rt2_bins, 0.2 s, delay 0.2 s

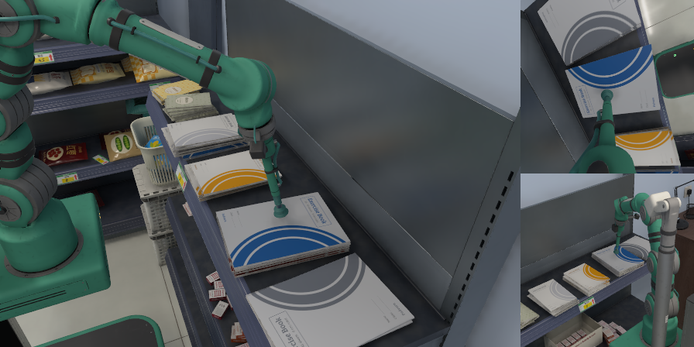R 566 -229 64, 21 -6 -98, -96 20 -22, 40. Camera 264 -847 661, 31 75 -58, 92 -38 -1

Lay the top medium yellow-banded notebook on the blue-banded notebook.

0 121 162 140 128 117 131 0
